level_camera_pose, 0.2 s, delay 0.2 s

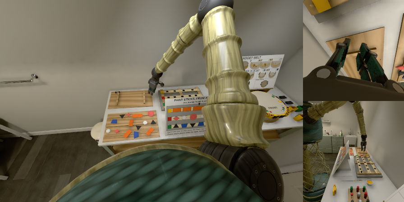R 1 721 723, -19 98 9, -47 -1 -88, 28. Base. Head -27 50. Camera 818, 0 76 65, 100 0 0
R500680431481598509453499412028 B500500500 E500500

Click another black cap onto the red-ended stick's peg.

R471681436478596516441499420028
